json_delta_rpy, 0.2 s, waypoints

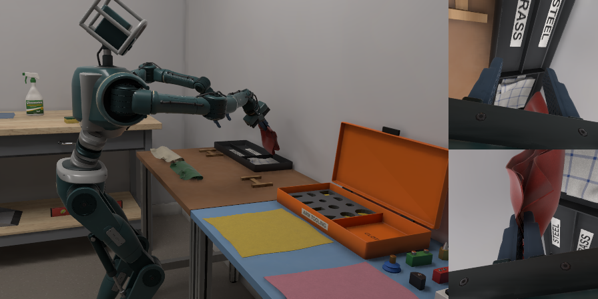R 715 3 177, 68 26 -69, -71 -2 -71, 4. L 596 214 174, 54 0 -84, 84 0 54, 51. Base. Camera -225 -1730 526, 38 90 -23, 92 -39 3

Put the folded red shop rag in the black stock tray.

{"right": {"position": {"x": 12.8, "y": -0.7, "z": -8.8}, "rotation": {"roll": 0.2, "pitch": -1.1, "yaw": 0.2}, "grip": 0.02}, "left": {"position": {"x": 0.1, "y": 0.1, "z": -0.1}}, "base": {"forward": -0.1, "left": -0.1, "turn_left": 0.0}}
